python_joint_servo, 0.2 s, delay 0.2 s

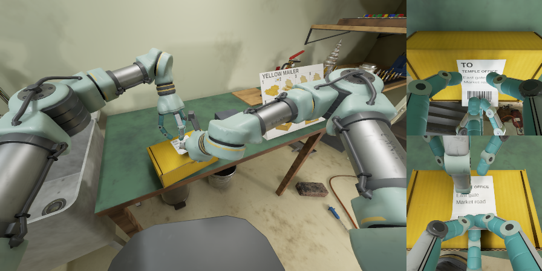R joints 106 26 -100 135 -154 90 6, 472 -10 94, 63 31 -71, 6 -93 -36, 0, tips 0 -6 146, 6 3 146, -7 4 146. L joints 102 11 -93 60 -105 125 -26, 536 34 111, -28 -13 -95, 81 -57 -16, 39, tips 0 28 147, 24 -14 147, -24 -14 147. Torso joints 202. Base. Head -7 39. Camera 111 -11 448, 77 -9 -63, -12 -99 0
right.servo_j([1.858, 0.458, -1.747, 2.365, -2.691, 1.563, 0.110])
right.gripper.move(0.000)
right.move_thumb(0.000, -0.006, 0.146)
right.move_index(0.006, 0.003, 0.146)
right.move_middle(-0.007, 0.004, 0.146)
left.servo_j([1.789, 0.192, -1.615, 1.053, -1.840, 2.178, -0.448])
left.gripper.move(0.039)
left.move_thumb(0.000, 0.028, 0.147)
left.move_index(0.024, -0.014, 0.147)
left.move_middle(-0.024, -0.014, 0.147)
torso.move(0.202)
base.move(0.000, 0.000, 0.000)
head.move(-0.119, 0.682)

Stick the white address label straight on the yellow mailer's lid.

right.servo_j([1.858, 0.459, -1.746, 2.363, -2.688, 1.562, 0.108])
right.move_thumb(0.000, 0.005, 0.140)
right.move_index(-0.007, -0.004, 0.137)
right.move_middle(0.007, -0.004, 0.137)
left.servo_j([1.730, 0.178, -1.607, 1.055, -1.852, 2.115, -0.408])
left.gripper.move(0.040)
